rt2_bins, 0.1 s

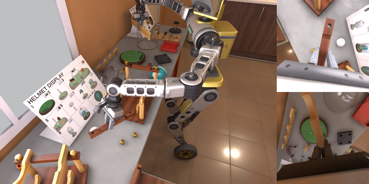R 410 -333 250, 1 0 -100, -91 -41 -1, 12. L 528 506 140, 20 17 -96, 63 -77 0, 25. Base. Camera 374 987 785, 3 -74 -67, -100 -4 0

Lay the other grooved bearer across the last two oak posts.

0 128 128 128 128 128 128 255 126 121 135 128 128 115 255 128 128 128
